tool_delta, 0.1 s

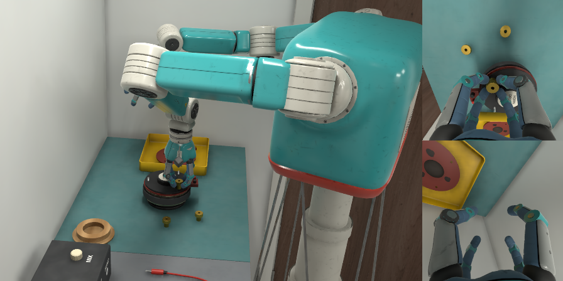R -181 589 1480, -41 91 8, -88 -42 23, 70, tips 0 -41 123, 42 0 123, 0 42 123, -41 0 123. L -39 713 1203, 1 100 0, -70 1 -71, 22, tips 0 18 123, 18 0 123, 0 -17 124, -18 0 123. Base. Camera 801, 3 44 90, 100 -7 0

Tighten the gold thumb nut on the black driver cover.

R500500500500500500499t500500500i500500500m500500500r500500500 L500500500500500500482t500496501i495500500m500506500r505500500 B500500500
